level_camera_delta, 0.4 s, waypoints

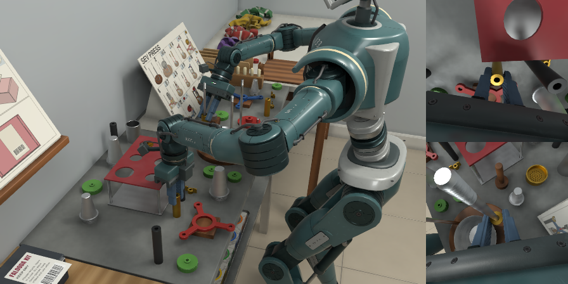R -20 714 1314, -37 78 -50, -80 0 60, 20. L -91 765 959, 0 100 0, 53 0 85, 21. Base. Camera 828, 0 53 85, 100 -1 0

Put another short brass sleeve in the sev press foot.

R500528500500500500497 L500500500500500500497 B500500500
